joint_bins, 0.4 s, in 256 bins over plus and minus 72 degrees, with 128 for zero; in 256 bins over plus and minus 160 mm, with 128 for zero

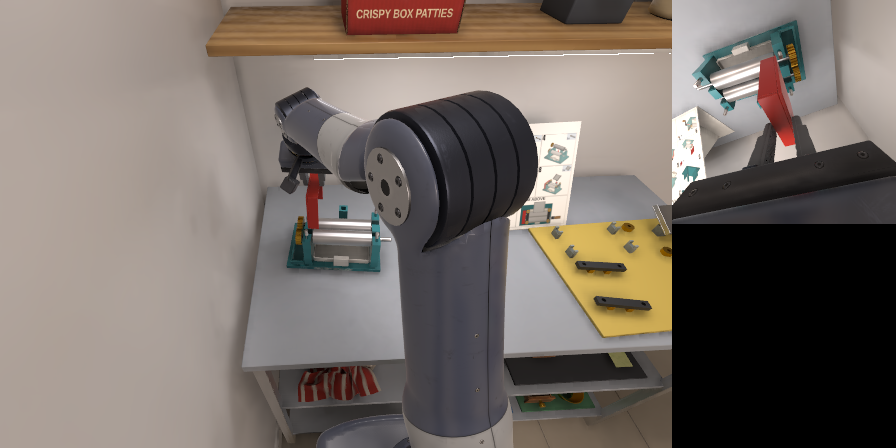R joints -22 31 73 -14 55 -146, 602 172 259, 42 -5 -91, 11 99 0, 25. Torso joints 551. Base. Head -3 46. Camera 22 150 718, 69 -3 -72, -5 -100 0

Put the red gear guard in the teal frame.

121 138 123 124 125 138 0 128 128 128 128 128 128
